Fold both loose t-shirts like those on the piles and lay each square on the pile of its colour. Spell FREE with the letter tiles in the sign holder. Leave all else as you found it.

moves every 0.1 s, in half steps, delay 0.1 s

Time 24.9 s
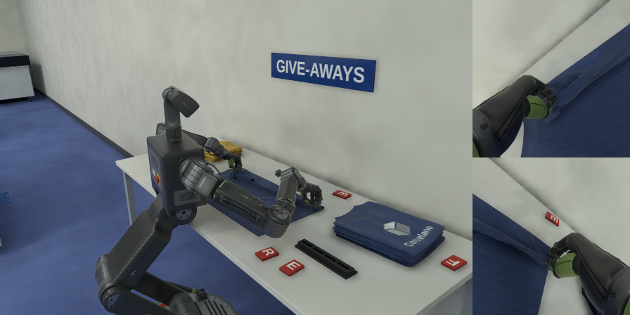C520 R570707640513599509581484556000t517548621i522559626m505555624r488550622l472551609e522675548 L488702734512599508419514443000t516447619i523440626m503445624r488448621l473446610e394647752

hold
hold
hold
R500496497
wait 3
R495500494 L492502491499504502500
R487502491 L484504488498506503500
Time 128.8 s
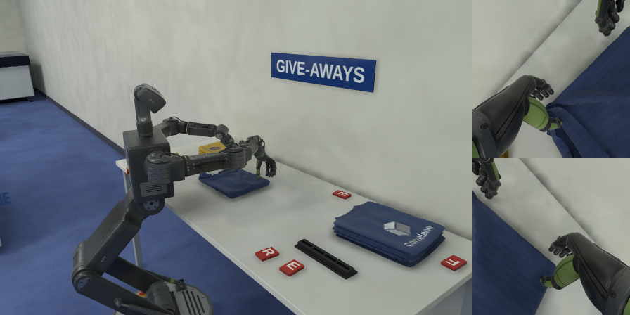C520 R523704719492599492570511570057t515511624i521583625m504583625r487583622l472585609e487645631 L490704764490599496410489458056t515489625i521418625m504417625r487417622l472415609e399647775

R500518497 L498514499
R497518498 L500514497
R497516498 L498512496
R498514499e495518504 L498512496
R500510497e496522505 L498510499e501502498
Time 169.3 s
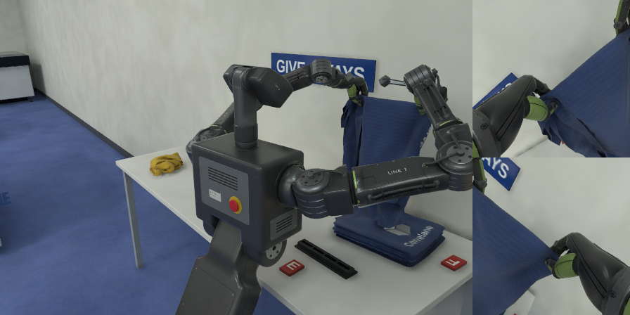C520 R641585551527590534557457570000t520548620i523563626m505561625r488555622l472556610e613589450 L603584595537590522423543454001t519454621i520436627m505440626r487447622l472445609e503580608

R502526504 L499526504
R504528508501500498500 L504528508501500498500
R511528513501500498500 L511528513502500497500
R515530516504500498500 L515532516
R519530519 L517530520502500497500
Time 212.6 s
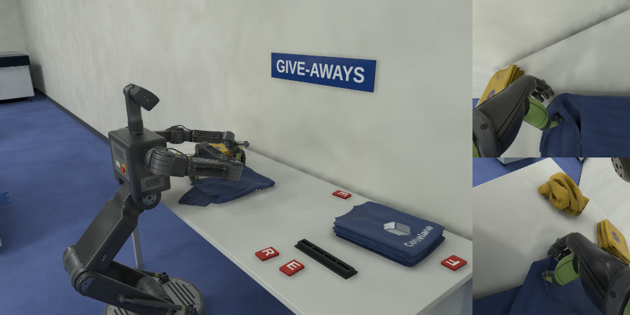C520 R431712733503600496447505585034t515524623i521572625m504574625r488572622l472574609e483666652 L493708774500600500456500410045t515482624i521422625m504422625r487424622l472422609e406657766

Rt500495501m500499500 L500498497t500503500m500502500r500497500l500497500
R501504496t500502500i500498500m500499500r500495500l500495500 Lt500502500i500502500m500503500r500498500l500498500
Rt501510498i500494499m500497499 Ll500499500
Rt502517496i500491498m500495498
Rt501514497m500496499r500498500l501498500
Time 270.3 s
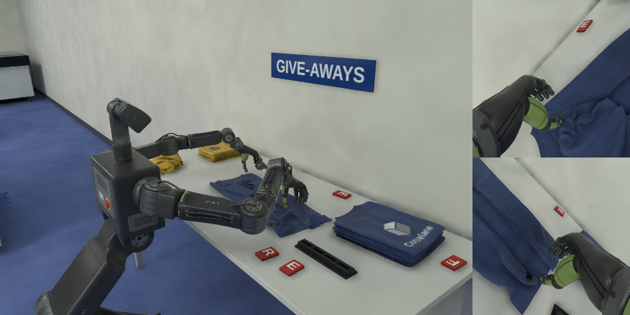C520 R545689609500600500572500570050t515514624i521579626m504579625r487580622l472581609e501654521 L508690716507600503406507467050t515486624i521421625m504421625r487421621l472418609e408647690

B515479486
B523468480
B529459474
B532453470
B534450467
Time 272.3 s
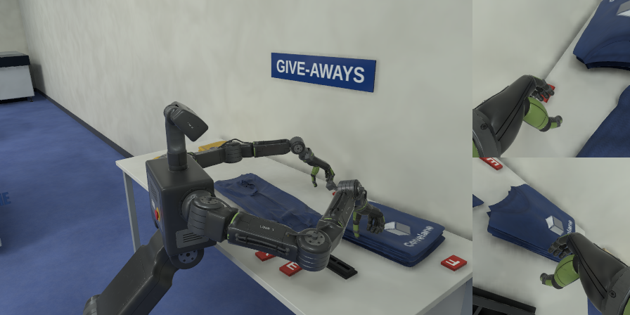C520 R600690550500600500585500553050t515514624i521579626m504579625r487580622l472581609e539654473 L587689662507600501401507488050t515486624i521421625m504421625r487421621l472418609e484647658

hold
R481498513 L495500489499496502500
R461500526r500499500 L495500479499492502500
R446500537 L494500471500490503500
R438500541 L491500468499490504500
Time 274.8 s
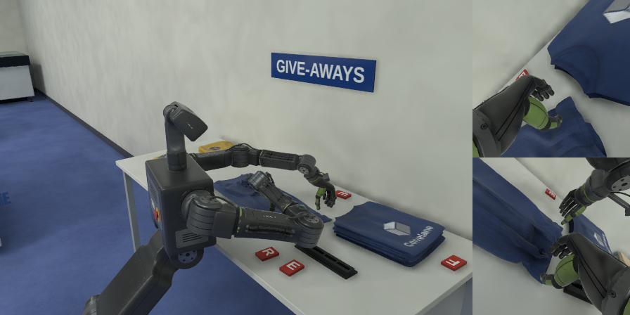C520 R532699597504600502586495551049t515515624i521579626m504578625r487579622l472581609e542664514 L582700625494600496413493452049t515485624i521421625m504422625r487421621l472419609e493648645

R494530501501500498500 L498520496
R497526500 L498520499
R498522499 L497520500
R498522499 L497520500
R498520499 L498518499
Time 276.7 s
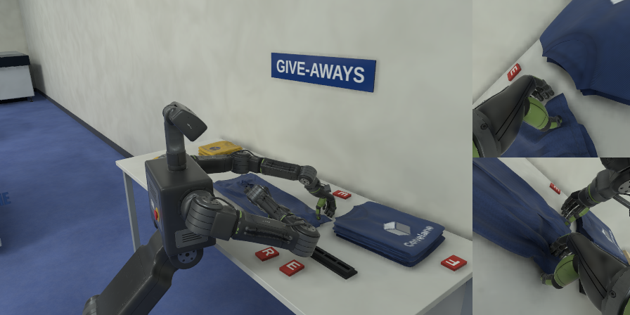C520 R531712598505600504586493551048t515515624i521578625m504578625r487579622l472581609e540671514 L583711624493600496414492449048t515485624i521422626m504422625r487421621l472419609e494654643

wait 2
Lt500500499m500498500
Rt500501500i501500500r500495500l500495500 Lt500498499i500502500m501500500r500505500l501504500
Rt501510499i500495500m500497499r500494500l500493500 L496504499t500493499i500504499m500502499r500508500l501507500
R500504497t501521497i500490499m500494499 L494504498t501487498i500507498m500504499l500506500
R501502498t503533491i500482497m500490498r500497500l500497500 Lt502477496i500513498m500507499
Rt503533487i500478495m500488497r500495500l500496500 L494502498t502477494i500513498m500508499r500502500l500502500
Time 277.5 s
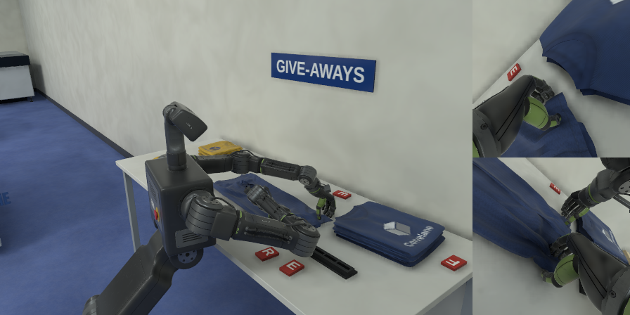C520 R532712598505600504586494551035t516525623i521575625m504575625r487574622l472575609e540671514 L582711623493600495414492449039t515478624i521425625m504424625r487428621l473426609e494654643

Rt502519492m500490498r500493500l500494500 L492500497t502473490i500516496m500511498r500504500l500504500
R498502499t500502500i500491498m500494500r500492500l500493500 Lt501485495i500511498m500509499r500506500l500507500
Rt499493504i499494499m500499501r500493500l500493500 L494498498t500499501i500504500r500507500l500507500
R497504500t499493504i499496500m500500501 Lt499503502i500503500m500502501r500505500l500505500
R499504502t499492504i500498501m500502502r500499500l500499500 L497498498t499506503i500501500m500500501r500502500l500501500
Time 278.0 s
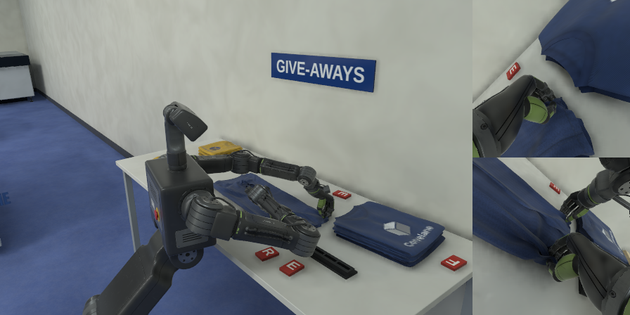C520 R532712598505600503586494551002t517545618i521563623m504562623r487564622l472566609e540671514 L581711623493600495414491449002t517454618i521439623m504436623r487434621l472433609e493654644

Rt499488505i500505502m500504502r500499500l501499500 L495498496t499511504i500498501m500499501r500499500l500499500
R498504499t499485504i501504502m500503502r500503500l501503500 Lt499514504i500495502m500498501r500498500l500498500
R498504499t500492503r500500499l501500500 L496498499t499509503r500501500l500501500
R500504500t500504499i501500500m500499500r500497500l500497500 L496500499t500499500i500499500m500500501r500504500l500504500
R502504501t501515496i500496499m500496499 L496500499t501487497i500504499m500503499
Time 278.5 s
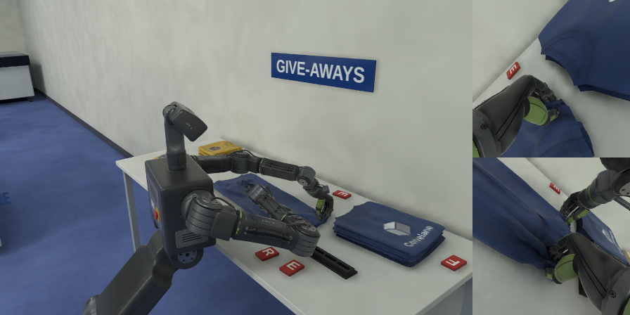C520 R532712598505600503586494551021t515528625i521563625m504566625r487564622l473566609e540671514 L581711622493600495414491449017t515468624i521437625m504435625r487436621l472434609e493654644

Rt502524491i499491497m500493497 L496500499t502476492i499511497m500506498
R500504500t504529487i499486496m500492497l500499500 L495500496t504469485i499516494m500509497r500502500l500501500
Rt505532481i499482492m501491496 Lt504471482i499518492m500510496r500502500l500502500
R500504500t506530482i499481492m501492497r500499500l500499500 L496498499t505470482i499519492r500503500l500503500
Rt506531481i499480491m501492497r500498500l500498500e500496503 L496498499t505469481i500521491m501509497
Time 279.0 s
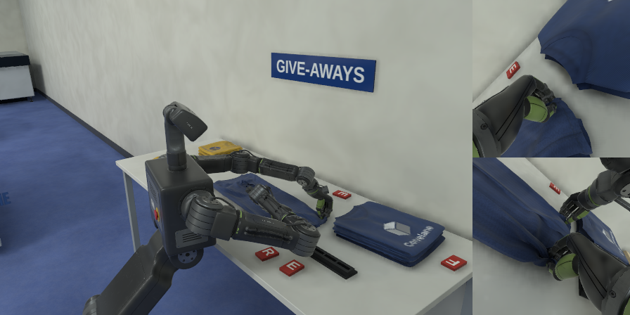C520 R533712599505600504586494551000t515545620i520560624m504559623r487560622l473562609e540671514 L580711622493600495414491449000t516455621i520440624m504441623r487440621l472438609e493654645

R502504501m500491497r500498500l500498500 L496498499t506469480i501522491r500502500l501502500
Rt507531480i502478491r500498500l500498500 L495498496t505468479i499523490m501510496r500502500l501502500
Rm501490496r500498500l500498500 Lt505471481i493521491m500512495r500503500l500503500
Rt506531480i500477491 L497498498m500513495
R498504499t505528482m501490496r500498500l500498500 Lt509472482i500523490
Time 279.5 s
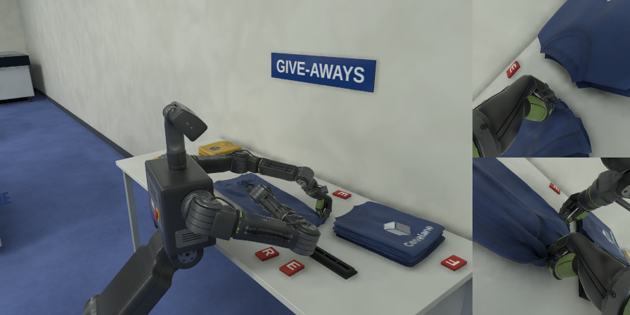C520 R534712599505600503586494551000t516549619i527559624m504557623r487557622l472559609e540670514 L579711622493600495414491449000t512450619i520441624m504440625r487444622l473442609e492654645

R497504500497500500500 Lt511471482i503524489
R498504499r500498500 Lr500501500l500501500
Rt506526482i493478490m501488495l500499500 Lt509471481m501515493
Rl500499500 Li499524489r500501500
hold
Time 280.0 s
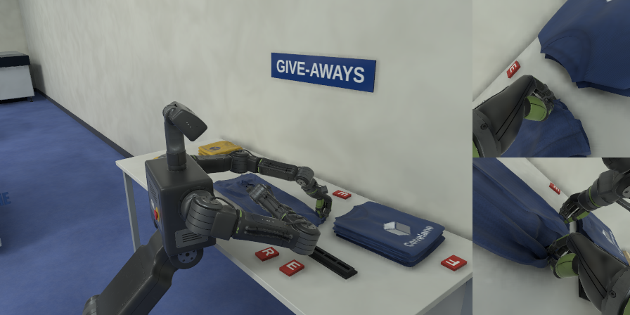C520 R534711599505600503586494551000t515552618i525559625m504558624r487555622l472557609e540670514 L579711622493600495414491449000t511450619i520441625m504439626r487445622l472444609e492654645

Rt507526483i496476489 Lr500501500
hold
Rr500499500l500499500
R497498498 L500494500
R497492498t507526482m501486494 L499488502
R497486500 L499482502t509471481
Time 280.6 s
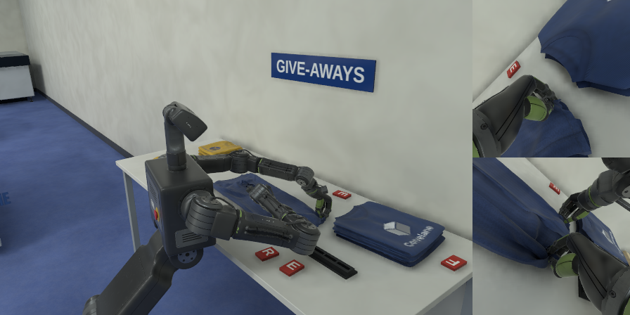C520 R534711599505600503586494551000t514553618i525559625m503559625r487554622l472555609e540670514 L579711622492600495414491449000t512450619i523443625m505439626r487446622l472444609e492654645

R497480500i495475489 L498476503
R496476499t507526482r500499500 L498474503m500516493
R494472501t508527482l500499500 L498472503r500501500l500501500
R496470502499500502500i497474488 L496470505501500498500i497523489e498480506
R495466504 L496466509504500495500t509471481
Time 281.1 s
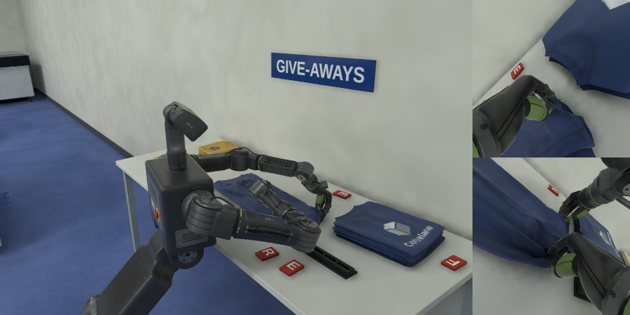C520 R533706599505600502586495551000t512553618i522560626m502559625r487553622l472555609e541668515 L579706623493600495414491449000t511450619i523443625m504439626r487446622l472445609e492652647

R494460505499500502500 L492460514504500495500
R492456507498500503500m503485493 L489458515504500495500
R491456506e505472516 L491456516504500495500
R491460506498500503500e506472512 L490458517504500495500
R492466504499500504500e503472512 L491464513504500495500
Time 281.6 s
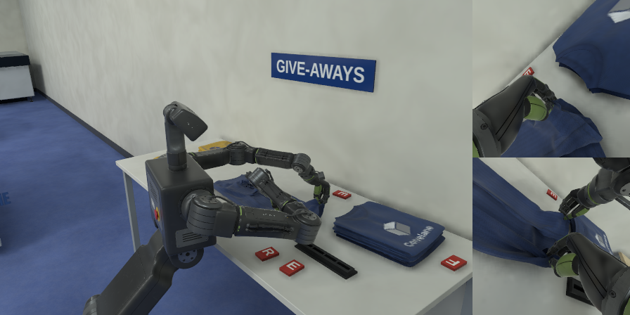C520 R532696601503600501586497551000t512553618i522560626m502559626r487553622l472554609e542662519 L578696627497600498414497449000t511450619i522443625m503439626r487447622l472445609e490646651

R495472504499500504500e503472510 L493472510
R497484500 L495486504501500498500
R498494499
hold
hold
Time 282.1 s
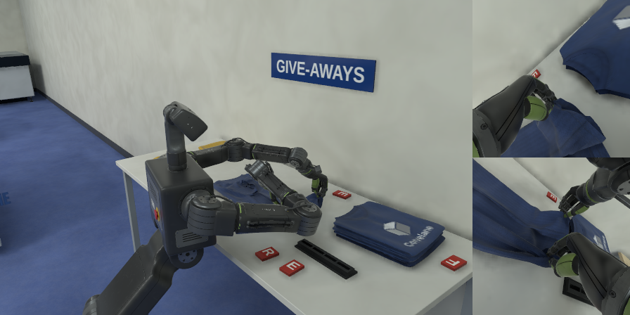C520 R531691602500600500586500551000t512553618i522560626m502559626r487553622l472554609e542657521 L576690629500600500414500449000t511450619i522443625m503439626r487447622l472445609e488644654

hold
hold
R498498496
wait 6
R491484506501492498500 L495484511501502498500
R481470513502484497500 L491468523501506498500
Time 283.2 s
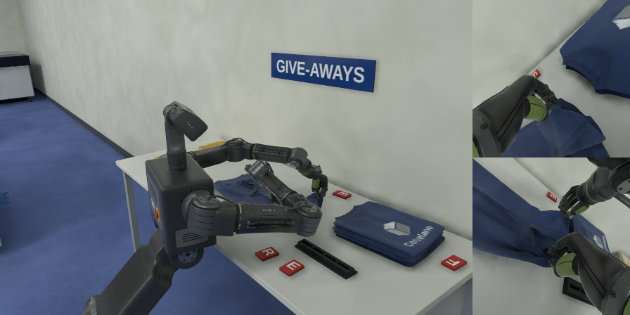C520 R531691602500600500586500551000t512554618i522560626m502559626r487553622l472554609e542657521 L576690629499600500414500449000t511450619i522443625m503439626r487447622l472445609e488644654

R472458521504480495500 L488456533498506499500
R469454525504482495500e500460520 L487454538500506500500
R471452526502482497500e501444518 L486452539500506500500
R474454525502482497500e497454520 L486454537500506500500
R477456525502480497500 L486458537501506498500
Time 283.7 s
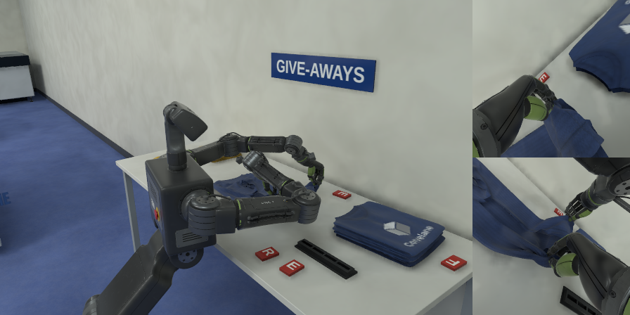C520 R524680608504600503576496565000t512554618i522560626m502559626r487553622l472554609e543649525 L573679639500600500411500454000t511450619i522443625m503439626r487447622l472445609e483640659

R478460526505480496500 L485460534502508497500
R480462527505482496500 L486460532502506497500
R483464527504482498500 L486462529502506497500
R485468524504482498500 L488468526502506494500e477488518
R490476517504482498500 L490476520502506494500
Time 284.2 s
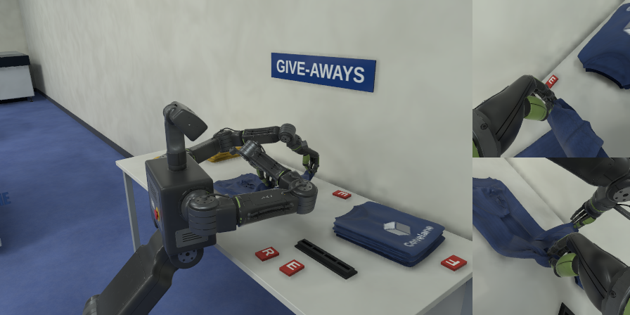C520 R519670616505600507563491577000t512554618i522560626m502559626r487553622l472554609e541643530 L570669648503600501409503460000t511450619i522443625m503439626r487447622l472445609e476636665

R492486507502488497500 L494486508
Lt510470481
hold
R500498497 Lt510470480i498524488
hold
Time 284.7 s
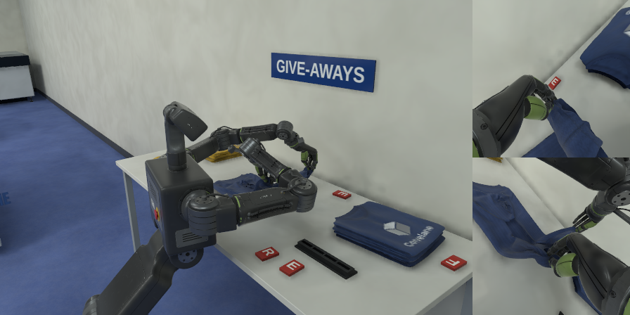C520 R518668618507599508558489581000t512554618i522560626m502559626r487553622l472554609e541642531 L569667650505600502408505462000t511449619i521442625m503439626r487447622l472445609e474635667

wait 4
B500502500
B499508500
B497516500
B496525500
B495534500
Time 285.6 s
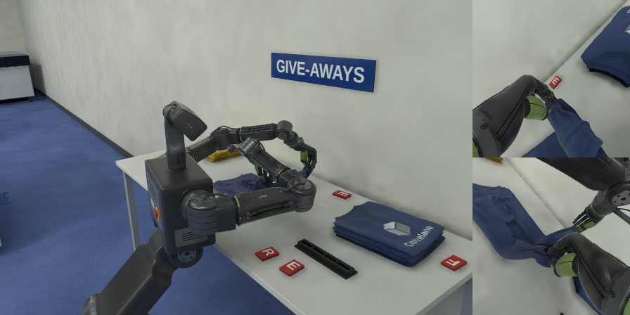C520 R517668620506599509558489581000t512554618i522560626m502559626r487553622l472554609e539642534 L568667652505600502408505462000t511449619i521442625m503439626r487447622l472445609e472635670

B494542499
B493548499
L497498500 B492553500
B491557500
B491560500
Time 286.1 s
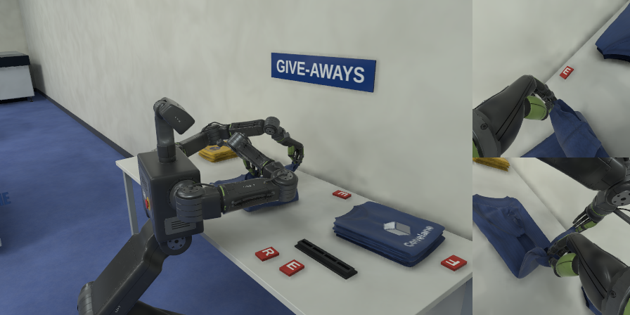C520 R505668641507599508558489581000t513554618i522560626m502559626r487553622l472554609e527642554 L556667673505600502408505462000t511449619i521442625m503439626r487447622l472445609e460635690

B491562499
B491562500
B491561500
B491559500
B491556499
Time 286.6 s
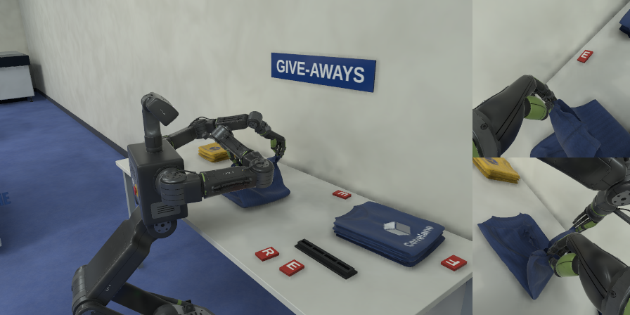C520 R488668670507599508558489581000t513554618i522560626m502559626r487553622l472554609e510642582 L539667702505600502408505462000t511449619i521442625m503439626r487447622l472445609e443635719

B492552499
B493546500
B494539500
B496531500
B497523500
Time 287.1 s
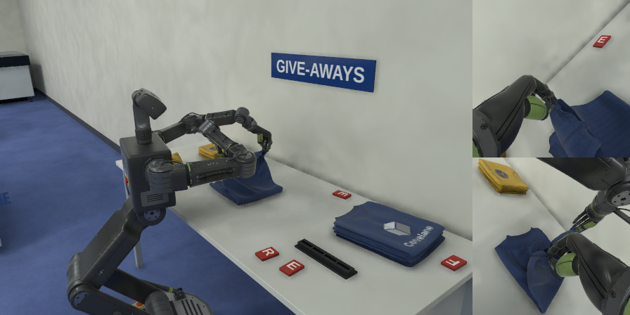C520 R474668693507599508558490581000t512554618i522560626m502559626r487553622l472554609e496642605 L525667725505600502408505462000t511449619i521442625m503439626r487447622l472445609e430635742

B498514500
hold
hold
hold
hold
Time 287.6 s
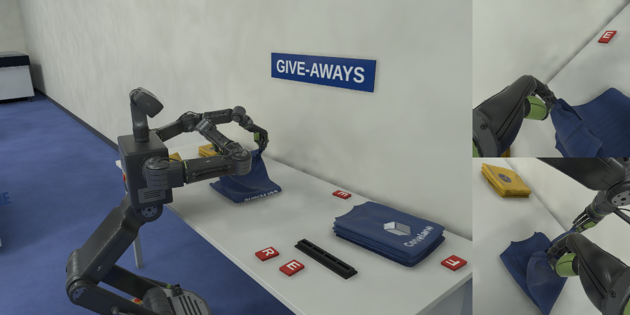C520 R471668698507599508558489581000t512554618i522560626m502559626r487553622l472554609e493642611 L522667730505600502408505462000t511449619i521442625m503439626r487447622l472445609e427635747

hold
hold
hold
hold
hold
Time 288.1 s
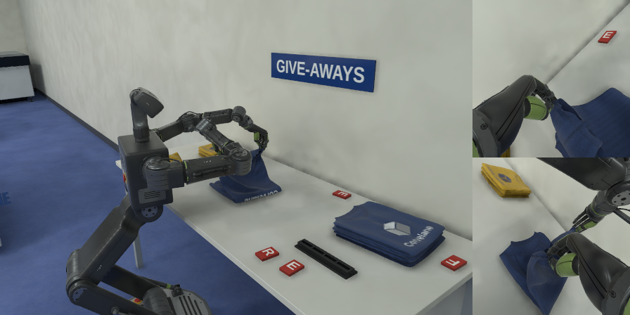C520 R471668699507599508558489581000t512554618i522560626m502559626r487553622l472554609e493642611 L522667731505600502408505462000t511449619i521442625m503439626r487447622l472445609e426635748

hold
hold
hold
R494510505500502500500 L494510505
R491524513499504502500 L488522513
R487534518499506502500 L483534520499500502500
